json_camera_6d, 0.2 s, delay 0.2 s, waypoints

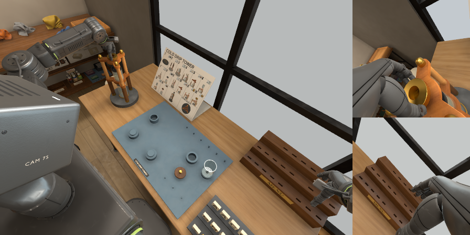R 411 207 470, -3 62 78, 66 -58 49, 81, tips 13 -10 103, 18 89 104, 3 90 105, -11 90 102, -24 88 86. L -347 -337 884, -4 62 78, 9 78 -62, 47, tips 13 -10 104, 20 -69 105, 5 -70 105, -8 -36 47, -18 -35 43. Base. Camera 820, 3 -62 -78
{"right": {"position": [0.411, 0.207, 0.470], "rotation": [-0.753, -0.529, 0.391, 0.657, -0.576, 0.485], "gripper": 0.081, "thumb": [0.013, -0.010, 0.103], "index": [0.018, 0.089, 0.104], "middle": [0.003, 0.090, 0.105], "ring": [-0.011, 0.090, 0.102], "little": [-0.024, 0.088, 0.086]}, "left": {"position": [-0.347, -0.337, 0.884], "rotation": [0.995, -0.043, 0.089, 0.089, 0.781, -0.619], "gripper": 0.047, "thumb": [0.013, -0.010, 0.104], "index": [0.020, -0.069, 0.105], "middle": [0.005, -0.070, 0.105], "ring": [-0.008, -0.036, 0.047], "little": [-0.018, -0.035, 0.043]}, "base": [0.000, 0.000, 0.000]}

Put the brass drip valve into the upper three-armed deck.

{"right": {"position": [0.411, 0.207, 0.471], "rotation": [-0.753, -0.530, 0.391, 0.657, -0.577, 0.484], "gripper": 0.081, "thumb": [0.013, -0.010, 0.103], "index": [0.018, 0.089, 0.104], "middle": [0.003, 0.090, 0.105], "ring": [-0.011, 0.090, 0.102], "little": [-0.024, 0.088, 0.086]}, "left": {"position": [-0.347, -0.331, 0.891], "rotation": [0.996, -0.037, 0.077, 0.077, 0.781, -0.619], "gripper": 0.033, "thumb": [0.014, -0.028, 0.101], "index": [0.019, -0.060, 0.105], "middle": [0.005, -0.060, 0.103], "ring": [-0.008, -0.035, 0.048], "little": [-0.018, -0.034, 0.044]}, "base": [0.000, 0.000, 0.000]}
